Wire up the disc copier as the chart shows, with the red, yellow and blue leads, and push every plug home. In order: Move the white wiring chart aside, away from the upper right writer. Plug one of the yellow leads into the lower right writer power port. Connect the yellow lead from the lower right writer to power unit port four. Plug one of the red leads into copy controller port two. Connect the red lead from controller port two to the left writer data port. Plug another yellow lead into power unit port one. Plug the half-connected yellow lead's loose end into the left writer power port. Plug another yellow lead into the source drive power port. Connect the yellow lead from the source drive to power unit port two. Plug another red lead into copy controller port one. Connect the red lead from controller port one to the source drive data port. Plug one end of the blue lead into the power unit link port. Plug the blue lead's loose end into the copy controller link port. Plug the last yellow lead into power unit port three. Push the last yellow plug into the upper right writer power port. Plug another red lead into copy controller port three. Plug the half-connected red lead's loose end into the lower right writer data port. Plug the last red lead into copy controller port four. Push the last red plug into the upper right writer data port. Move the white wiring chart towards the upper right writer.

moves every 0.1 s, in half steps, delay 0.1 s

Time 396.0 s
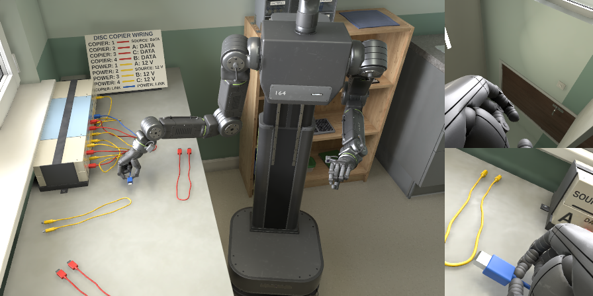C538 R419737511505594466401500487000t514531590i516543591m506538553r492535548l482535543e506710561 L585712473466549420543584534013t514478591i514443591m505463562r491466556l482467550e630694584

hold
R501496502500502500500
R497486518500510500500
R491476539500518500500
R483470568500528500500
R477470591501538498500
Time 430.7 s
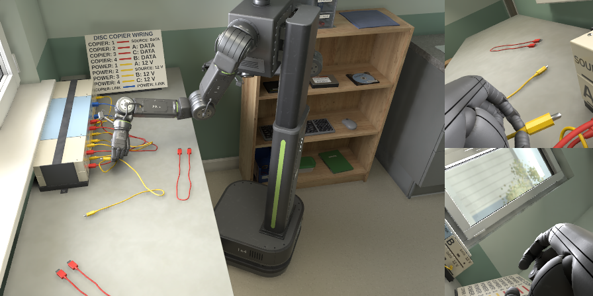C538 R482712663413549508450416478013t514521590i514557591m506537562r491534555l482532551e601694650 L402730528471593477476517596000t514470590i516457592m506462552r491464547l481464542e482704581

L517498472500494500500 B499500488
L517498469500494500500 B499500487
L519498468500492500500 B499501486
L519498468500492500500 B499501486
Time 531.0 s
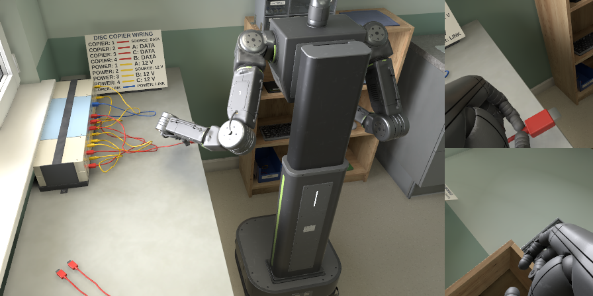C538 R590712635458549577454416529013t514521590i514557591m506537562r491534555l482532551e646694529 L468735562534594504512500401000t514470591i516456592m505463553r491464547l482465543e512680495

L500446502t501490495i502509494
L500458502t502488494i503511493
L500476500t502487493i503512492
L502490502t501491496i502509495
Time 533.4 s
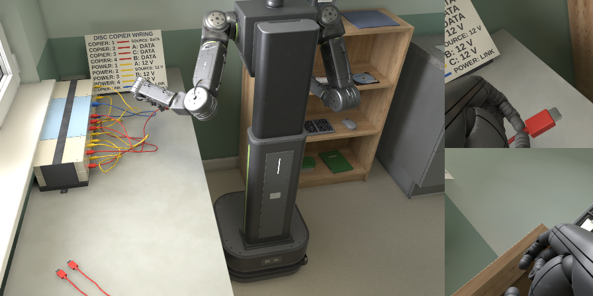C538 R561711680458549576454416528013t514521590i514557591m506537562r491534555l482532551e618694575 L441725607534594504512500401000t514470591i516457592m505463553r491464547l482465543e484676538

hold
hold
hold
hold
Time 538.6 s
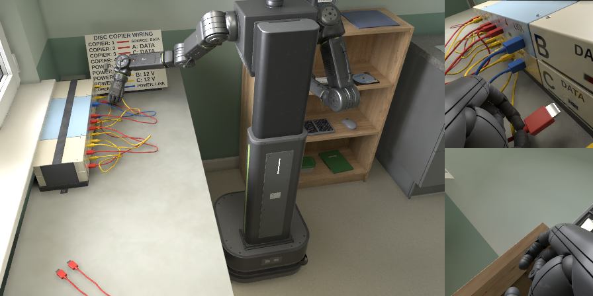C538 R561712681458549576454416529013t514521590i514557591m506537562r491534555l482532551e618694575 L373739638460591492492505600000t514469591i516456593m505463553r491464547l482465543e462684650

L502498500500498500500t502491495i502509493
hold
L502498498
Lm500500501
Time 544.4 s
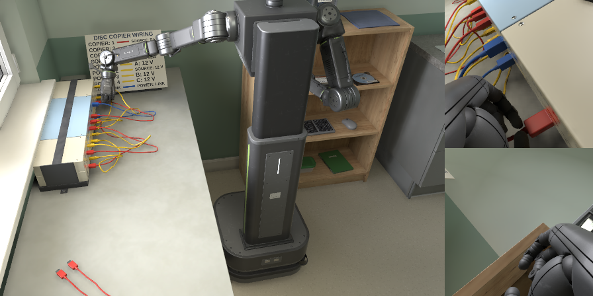C538 R561712681458549576454416529013t514521590i514557591m506537562r491534555l482532551e617694575 L367737639473596504482491598003t514472590i515449591m506463558r492466552l482467547e446670648

L510480501t500504500i500496500m500500504r500500502l500500502e512488521
L514468501r500500502l500500501e521478534
L526448505l500500501e533466554
L538430504e544452565
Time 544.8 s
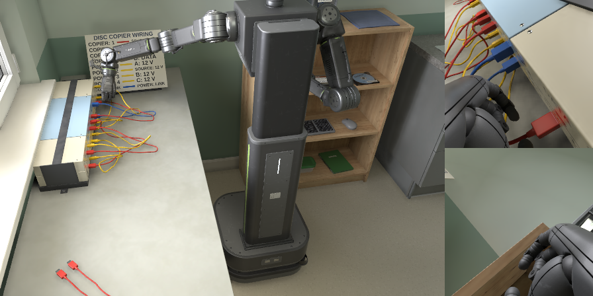C538 R561712681458549576454416529013t514521590i514557591m506537562r491534555l482532551e617694575 L369733639473596504482490598013t514478591i515442591m506463562r492466555l482467549e448668651

L552418507e557446570
L563412508e563436569
L571410511e568428565
L575412512e571428557
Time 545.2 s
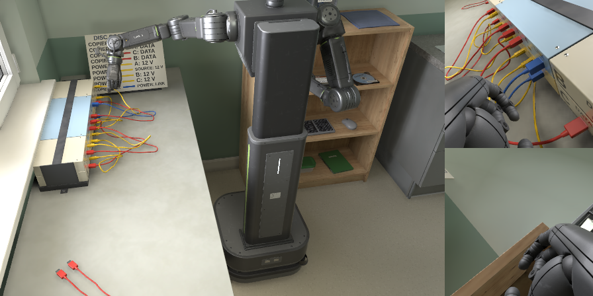C538 R561712681458549576454416529013t514521590i514557591m506537562r491534555l482532551e618694575 L378718641473596505482490598013t514478590i515442591m506463562r492466556l482468550e458658664

L575414512
L573416511e571440537
L563428510e559436528
L549446509e540440518
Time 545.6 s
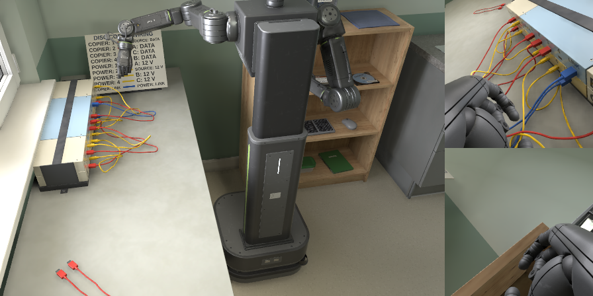C538 R561712681458549576454416529013t514521590i514557591m506537562r491534555l482532551e618694575 L391703643473596505482490598013t514478590i515442591m506463562r492466556l482468550e472646673

L530470503e525458511
Re504504500
L504496498
hold
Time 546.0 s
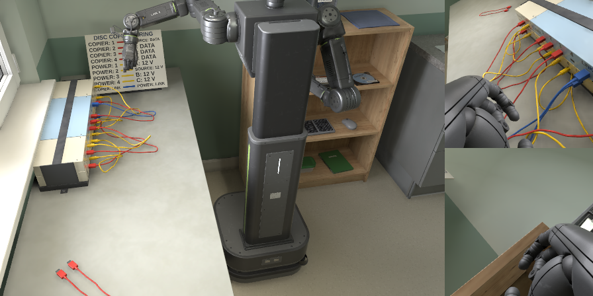C538 R561712681458549576454416529013t514521590i514557591m506537562r491534555l482532551e618694575 L396698644473596504482491598013t514478590i515442591m506463562r492466556l482468550e477637676

hold
B500500501
B496501508
B489503521
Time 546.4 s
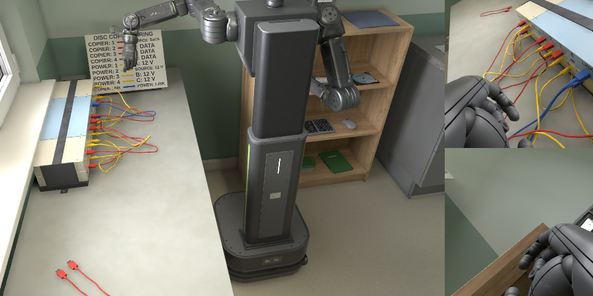C538 R561712681458549576454416529013t514521590i514557591m506537562r491534555l482532551e618694575 L396698644473596504481491598013t514478590i515442591m506463562r492466556l482468550e477637676

B481504535
B474506548
B469507559
B465507566
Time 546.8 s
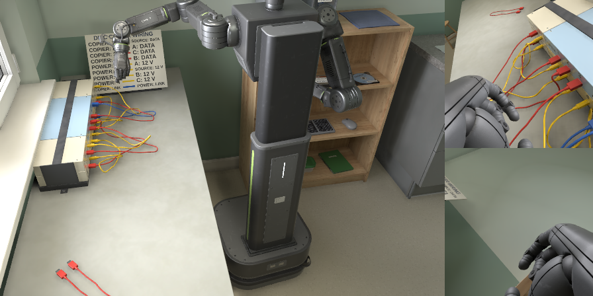C538 R550712672449549571451416523013t514521590i514557591m506537562r491534555l482532551e619694573 L391698615473596501470491595013t514478590i515442591m506463562r492466556l482468550e469637660

B463507571
B463507572
B464507569
B466507563
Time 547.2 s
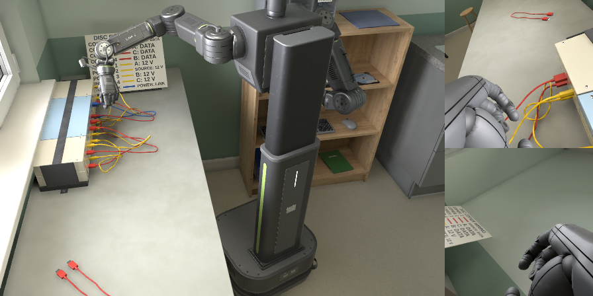C538 R534712654435549558447416512013t514521590i514557591m506537562r491534555l482532551e622694572 L390698564473596495450491586013t514478590i515442591m506463562r492466556l482468550e457637626

B471506554
B478505543
B485504529
B493502514
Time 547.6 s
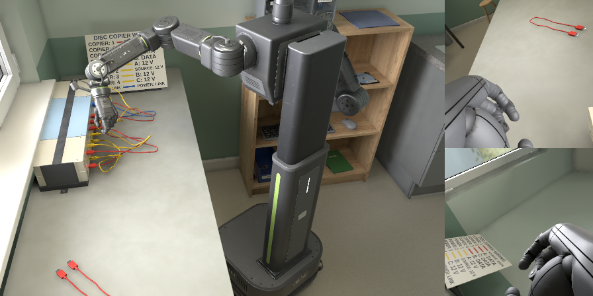C538 R525711638427549548446416503013t514521590i514557591m506537562r491534555l482532551e625694572 L397698528474596491438490578013t514478590i515442591m506463562r492466556l482468550e454637597

B497502508
B494505516
B488510530
B483515543
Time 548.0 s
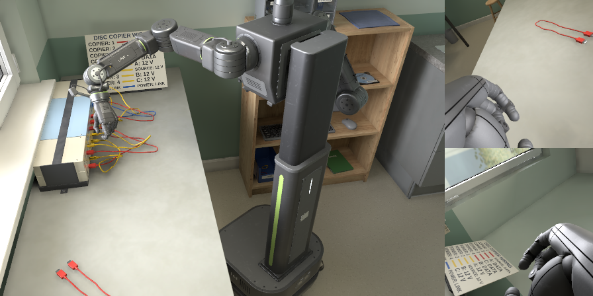C538 R522712635425549544446416501013t514521590i514557591m506537562r491534555l482532551e625694572 L399698519475596489434491575013t514478590i515442591m506463562r492466556l482468550e453637588

B478519555
B474522564
B472523569
L501498501 B471523571
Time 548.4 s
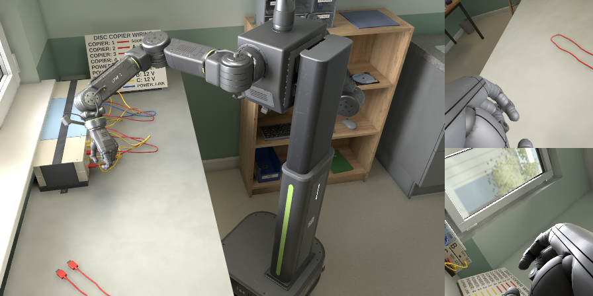C538 R509712613418549530446416491013t514521590i514557591m506537562r491534555l482532551e622694570 L408698477477596486422491562013t514478590i515442591m506463562r492466556l482468550e449637559

B472523571
B473522567
B476520560
B480517550
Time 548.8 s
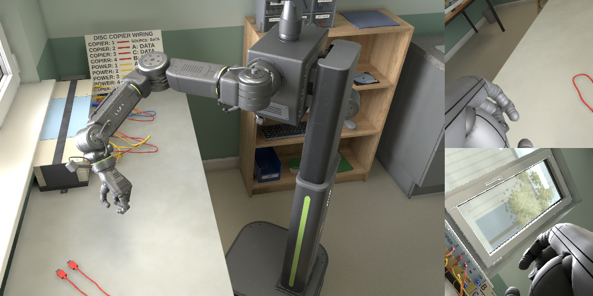C538 R499712586414549513449416480013t514521590i514557591m506537562r491534555l482532551e618694567 L429698432481596481411491544013t514478590i515442591m506463562r492466556l482468550e452637520

B485513538
B491508524
B496503510
hold
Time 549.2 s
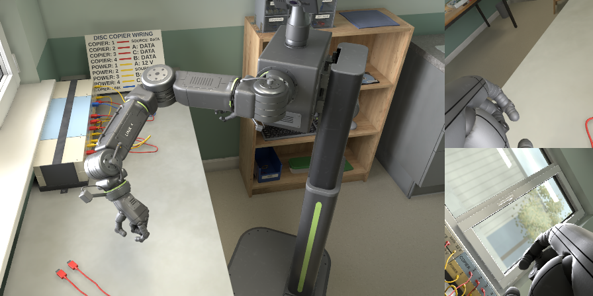C538 R496711572413549504452416475013t514521590i514557591m506537562r491534555l482532551e616694566 L442698412482596479407490535013t514478590i515442591m506463562r492466556l482468550e457637499

hold
hold
hold
hold
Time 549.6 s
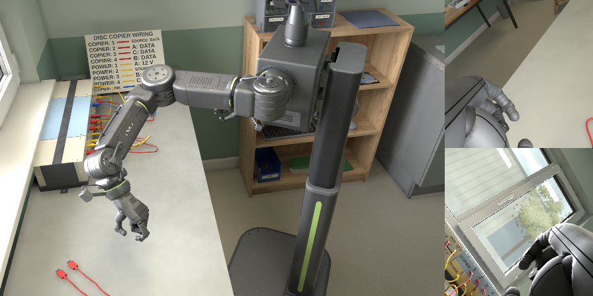C538 R496712573413549504451416475013t514521590i514557591m506537562r491534555l482532551e616694566 L442698413483596479407491535013t514478590i515442591m506463562r492466556l482468550e457637498

hold
hold
E498500
E484500
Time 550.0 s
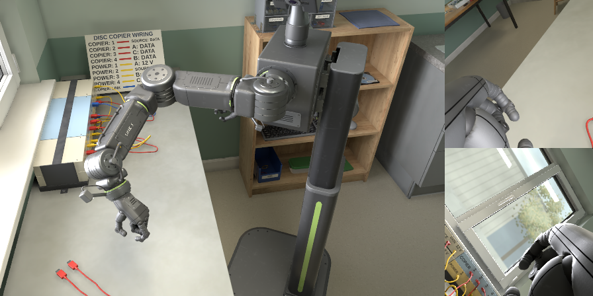C538 R496712573413549504451416475013t514521590i514557591m506537562r491534555l482532551e616694566 L442698413483596479407491535013t514478590i515442591m506463562r492466556l482468550e457637498

E458500
E425500
E393500
E370500
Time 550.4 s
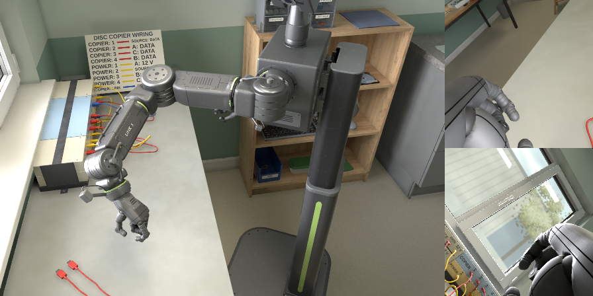C538 R496712573413549504451416475013t514521590i514557591m506537562r491534555l482532551e616694566 L442698413483596479407491535013t514478590i515442591m506463562r492466556l482468550e457637498

E358500
E358500
E370500
E394500
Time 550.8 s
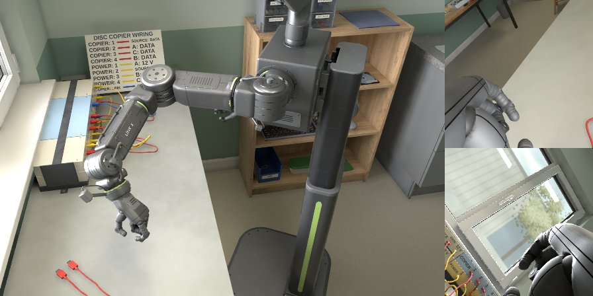C538 R496712573413549504451416475013t514521590i514557591m506537562r491534555l482532551e616694566 L442698413483596479407491535013t514478590i515442591m506463562r492466556l482468550e457637498

E427500
hold
hold
hold
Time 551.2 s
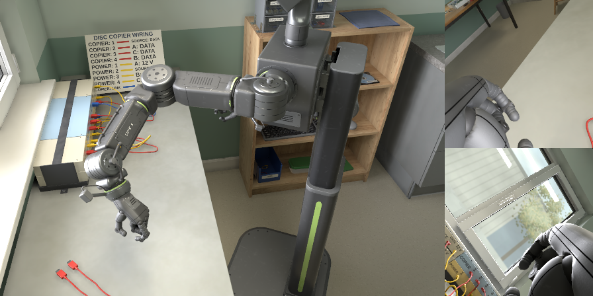C538 R496712573413549504451416475013t514521590i514557591m506537562r491534555l482532551e616694566 L442698413483596479407491535013t514478590i515442591m506463562r492466556l482468550e457637498

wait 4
L502500500
L494504496502506502500e500508498
L480510488504514506500e500524494
L462520480504526512500e500540490
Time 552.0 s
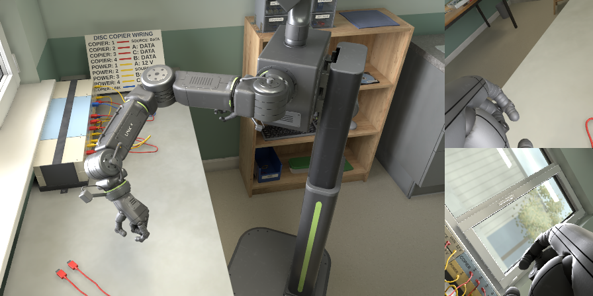C538 R496712573413549504451416475013t514521590i514557591m506537562r491534555l482532551e616694566 L441698412482596480407490536013t514478590i515442591m506463562r492466556l482468550e457637498

L444528471504540516500e500558480
L426534465504556520500e504572476
L408534463502572520500e510586470
L398536467496586520500e516594466
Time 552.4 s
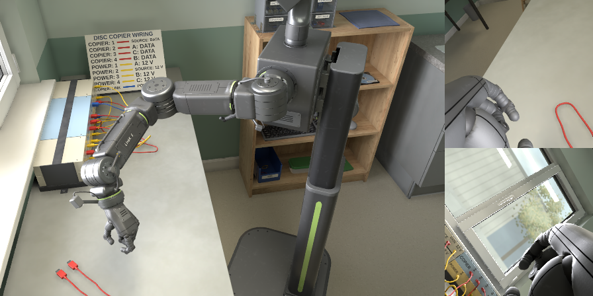C538 R496712573413549504451416475013t514521590i514557591m506537562r491534555l482532551e616694566 L431703408471595488419482555013t514478590i515442591m506463562r492466556l482468550e457647495

L392536475490598518500e524600462
L392538487486606514500e532602458
L400540501480610510500e537602454
L412546515478608508500e543596454
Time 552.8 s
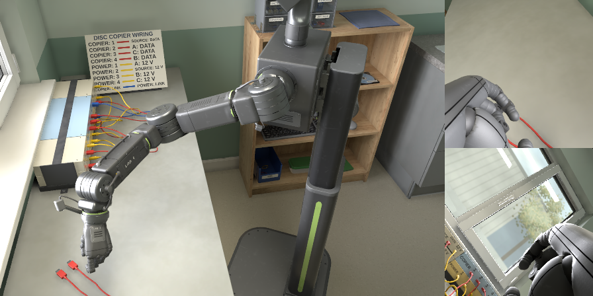C538 R496712573413549504451416475013t514521590i514557591m506537562r491534555l482532551e616694566 L411710404460592506464479591013t514478590i515442591m506463562r492466556l482468550e460664487

L428550529476604506500e548586455
L446552535478594504500e548574459
L464550536480580502500e544560464
L478544532484564502500e538548470
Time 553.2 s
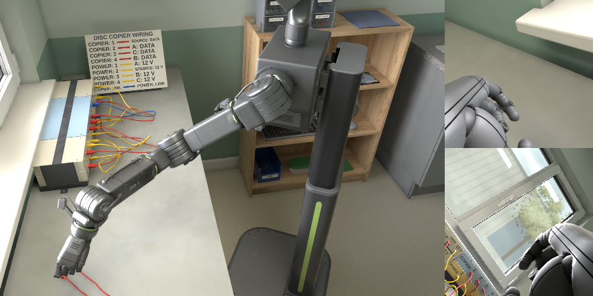C538 R496712573413549504451416475013t514521590i514557591m506537562r491534555l482532551e616694566 L397719408467593517528492596013t515478590i515442591m506463562r492466556l482468550e468680479

L488532524488546502500e530534478
L496518516494528502500
hold
hold
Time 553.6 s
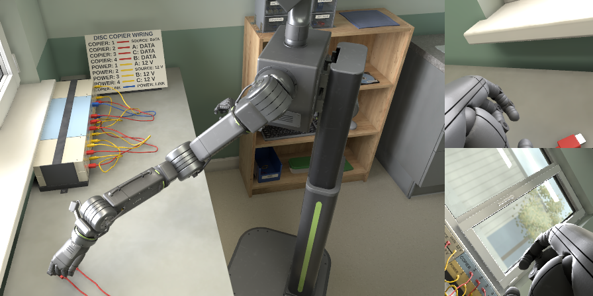C538 R496712573413549504451416475013t514521590i514557591m506537562r491534555l482532551e616694566 L394726413473594519557499582013t514478590i515442591m506463562r492466556l482468550e474687475

L502498502500500502500
L502498500
hold
L500506502
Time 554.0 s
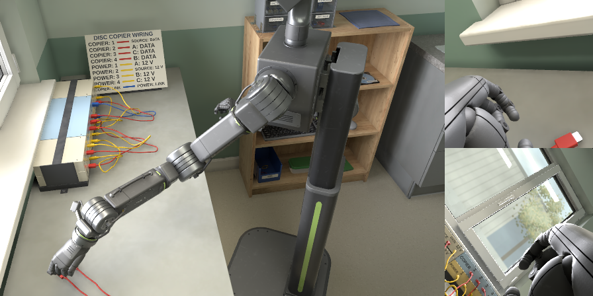C538 R496712573413549504451416475013t514521590i514557591m506537562r491534555l482532551e616694566 L394726413473594520558500581013t514478590i515442591m506463562r492466556l482468550e474687475

L490534506500504500500
L480562512500506502500
L476578514500506502500
L480576512500506502500
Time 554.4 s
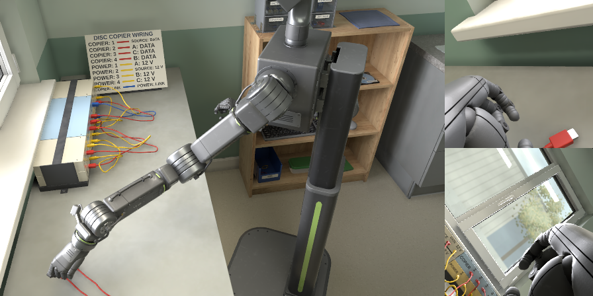C538 R496712573413549504451416475013t514521590i514557591m506537562r491534555l482532551e616694566 L392732414473594520560500580013t514478590i515442591m506463562r492466556l482468550e474687472

L488558508
L498538502
L502522500
L502514500t500496500i500504500
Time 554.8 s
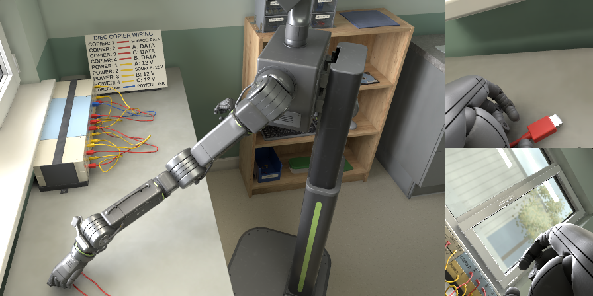C538 R496712573413549504451416475013t514521590i514557591m506537562r491534555l482532551e616694566 L389744415473594521562500579013t514478590i515442591m506463562r492466556l482468550e475687467

L502508502t500495500
L502504502i500505500
Li500505500
hold
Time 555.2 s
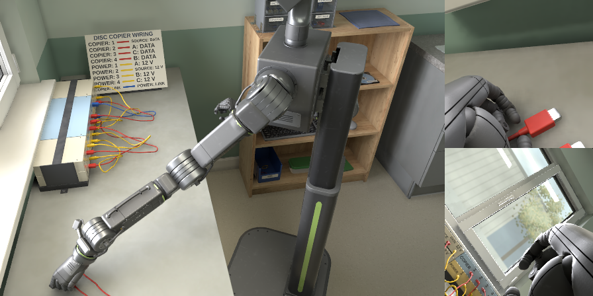C538 R496712573413549504451416475013t514521590i514557591m506537562r491534555l482532551e616694566 L389746415473594521562500579007t515474590i515446591m506463562r492466556l482468550e475687466

Lt500499500i501505500
Lt500498500i501505500
Lt500498500i501505500
Lt499497500i500505500
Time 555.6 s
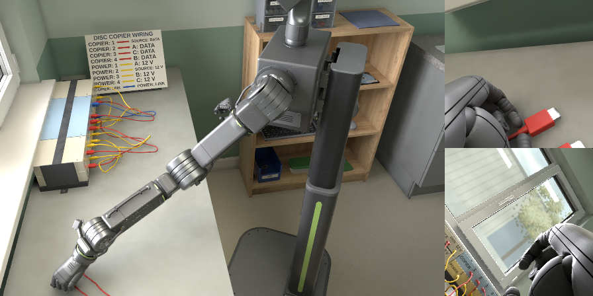C538 R496712573413549504451416475013t514521590i514557591m506537562r491534555l482532551e616694566 L389746416473594521562500579002t515473590i516452592m506463562r492466556l482468550e475687466

Lt500496500i500504500
Lt500499500i499500500
Lt500495498i501505497r500500499
L502498500t501488494i502512492m500500497r500500497l500500498
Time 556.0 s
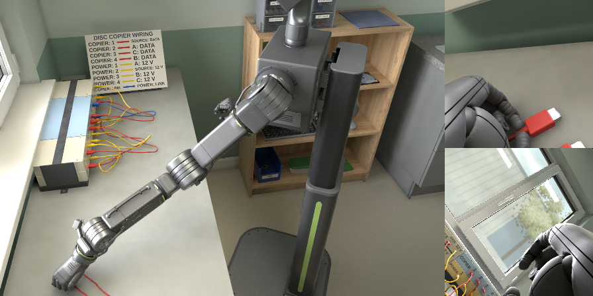C538 R496712573413549504451416475013t514521590i514557591m506537562r491534555l482532551e616694566 L389746415473594521562500579000t515471591i516455592m506463562r492466556l482468550e475687466

L502492500t502483490i504516488l501500498
L502482502
L502474502t501488493i502512492m500500497r500500498l501499498
L502466502t501492496i502508495r500500498
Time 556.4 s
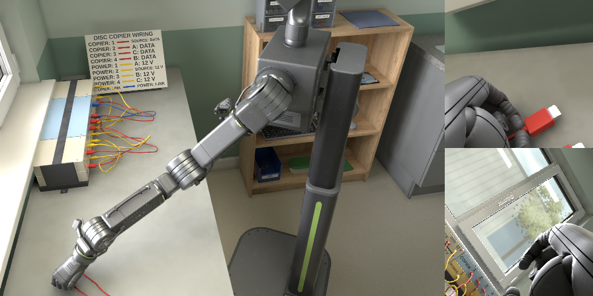C538 R496712573413549504451416475013t514521590i514557591m506537562r491534555l482532551e616694566 L389745415473594521562500579000t515469590i516457591m506463559r492466553l483468548e475687467

L502462500m500500497r500500498l500500498
L502462500m500500497r500500498l500500498
L502474502r500500498
hold
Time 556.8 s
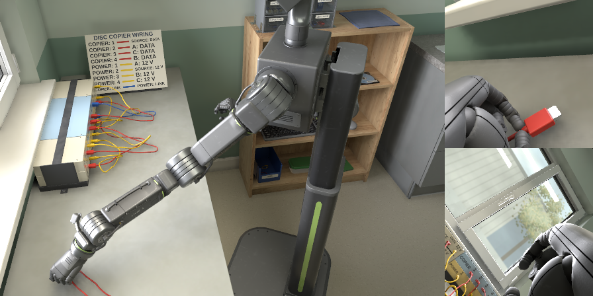C538 R496712573413549504451416475013t514521590i514557591m506537562r491534555l482532551e616694566 L389739415473594521562500579000t515470590i516457591m506463556r492466551l482467546e474687469

Lm500500498r500499498l500499498
L502498500
hold
L508494500
L520482504m500499499r500499499l500499499
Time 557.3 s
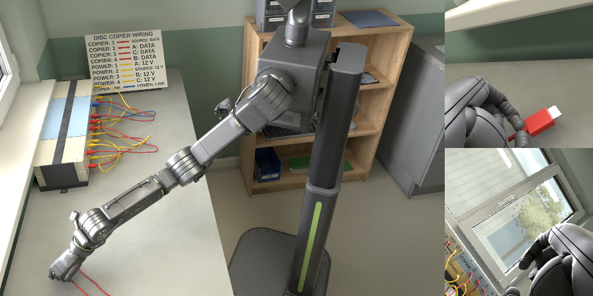C538 R496712573413549504451416475013t514521590i514557591m506537562r491534555l482532551e616694566 L389738416473594521562500579000t515470590i516457591m506463553r492465548l482466543e474687470

L540472508
L566464513
L588464517t501490495i502510494
L602468519t502488493i503512492e547536561
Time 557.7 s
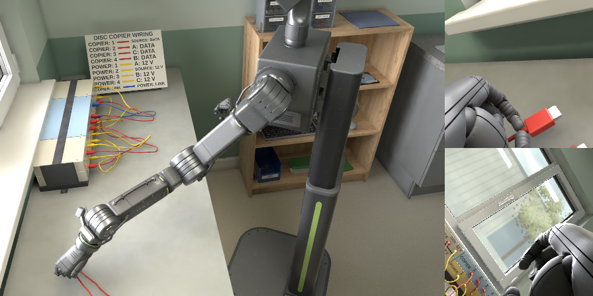C538 R496712573413549504451416475013t514521590i514557591m506537562r491534555l482532551e616694566 L395734416473594521562500579000t515470590i516457591m506462552r492464547l482465543e477691475

L606474521t502486492i503513491
L606478519t502484491i503515490e564542539
L604480519t503482489i504516488e588554513
L606480519e608560493
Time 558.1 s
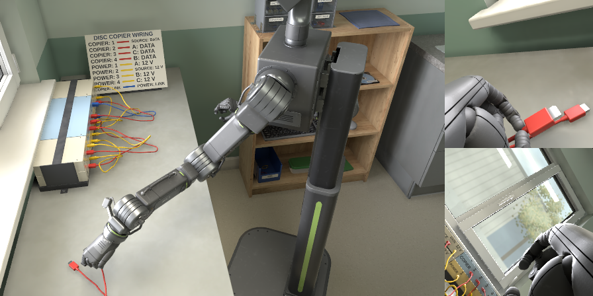C538 R496712573413549504451416475013t514521590i514557591m506537562r491534555l482532551e616694566 L413729420472594521561501579000t515470590i516457592m506462552r492464547l482465542e487698486

L600482519i504516487e614554481
L584486517e600540479
L562492513e576526479
L534496508
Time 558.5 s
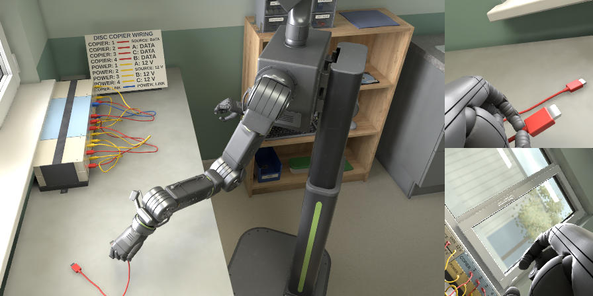C538 R496712573413549504452416475013t514521590i514557591m506537562r491534555l482532551e616694566 L431725423472594520561501579000t515470591i516457592m506462552r492464547l482465542e507707484

hold
Lt502484491i503514490r500499499
Lt501489495i502510494
L502498500t501491496i502508495
